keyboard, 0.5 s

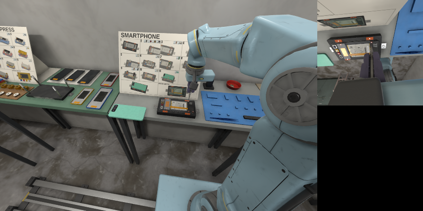R 139 325 413, 1 100 0, 100 -1 0, 7. Base. Head 8 46. Camera 426, 0 72 70, 100 0 0

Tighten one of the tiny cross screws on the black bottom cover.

> d1 s3 q53 x6
